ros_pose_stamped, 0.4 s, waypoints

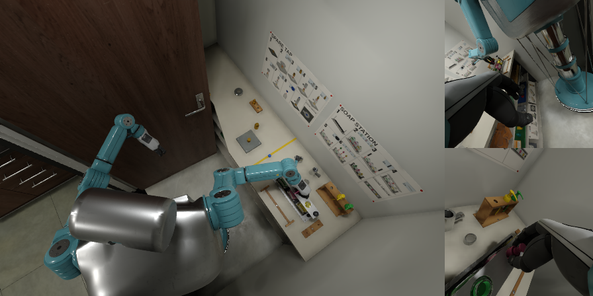R 48 -623 987, -3 -2 -100, -86 -50 3, 18, tips 16 30 123, 24 64 125, 7 63 125. L 431 4 1070, -2 -2 -100, 71 71 -3, 45, tips 16 -17 125, 24 -76 126, 6 -77 126. Base. Camera -44 -221 2169, 34 -8 -94, -28 -96 -2
right_pose: {position: {x: 0.0483, y: -0.6227, z: 0.9866}, orientation: {x: 0.867, y: -0.498, z: -0.009, w: 0.014}}
right_gripper: {position: 0.0184}
right_thumb: {thumb_x: 0.0156, thumb_y: 0.0302, thumb_z: 0.1233}
right_index: {index_x: 0.0239, index_y: 0.0640, index_z: 0.1246}
right_middle: {middle_x: 0.0066, middle_y: 0.0630, middle_z: 0.1247}
left_pose: {position: {x: 0.4315, y: 0.0040, z: 1.0703}, orientation: {x: -0.383, y: -0.923, z: 0.015, w: 0.007}}
left_gripper: {position: 0.0445}
left_thumb: {thumb_x: 0.0156, thumb_y: -0.0171, thumb_z: 0.1246}
left_index: {index_x: 0.0239, index_y: -0.0764, index_z: 0.1257}
left_middle: {middle_x: 0.0061, middle_y: -0.0768, middle_z: 0.1257}
base: {forward: 0.0000, left: 0.0000, turn_left: 0.000}

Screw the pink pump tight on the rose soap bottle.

right_pose: {position: {x: 0.0474, y: -0.6222, z: 0.9866}, orientation: {x: 0.858, y: -0.514, z: -0.009, w: 0.014}}
right_gripper: {position: 0.0029}
right_thumb: {thumb_x: 0.0176, thumb_y: 0.0507, thumb_z: 0.1168}
right_index: {index_x: 0.0217, index_y: 0.0531, index_z: 0.1216}
right_middle: {middle_x: 0.0056, middle_y: 0.0525, middle_z: 0.1207}
left_pose: {position: {x: 0.4315, y: 0.0041, z: 1.0703}, orientation: {x: -0.383, y: -0.923, z: 0.015, w: 0.007}}
left_gripper: {position: 0.0443}
left_thumb: {thumb_x: 0.0155, thumb_y: -0.0172, thumb_z: 0.1246}
left_index: {index_x: 0.0238, index_y: -0.0764, index_z: 0.1256}
left_middle: {middle_x: 0.0062, middle_y: -0.0768, middle_z: 0.1257}
base: {forward: 0.0000, left: -0.0001, turn_left: 0.000}
